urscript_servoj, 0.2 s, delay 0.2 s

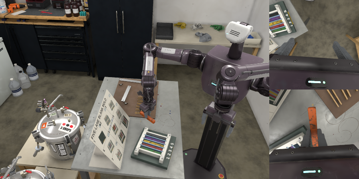R joints 97 71 -108 111 -79 -2 45, 417 -338 109, 0 0 -100, -100 10 0, 18. L joints 146 14 -131 85 -76 55 147, 512 122 403, 0 0 -100, 0 100 0, 110. Torso joints 942. Base. Camera 1259 277 1162, -59 -51 -62, -65 76 -1
servoj([1.7004, 1.2328, -1.8897, 1.9340, -1.3705, -0.0288, 0.7904]) # right
rq_move(214) # right
servoj([2.5503, 0.2486, -2.2943, 1.4769, -1.3214, 0.9621, 2.5619]) # left
rq_move(0) # left
set_torso([0.942])
set_base([0.000, 0.000, 0.0000])

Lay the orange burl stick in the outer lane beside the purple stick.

servoj([1.7858, 0.8356, -1.9883, 1.7971, -1.2850, 0.0825, 0.7028]) # right
rq_move(255) # right
servoj([2.5567, 0.2436, -2.2927, 1.4747, -1.3273, 0.9685, 2.5602]) # left
set_torso([0.940])
set_base([0.000, 0.000, 0.0004])
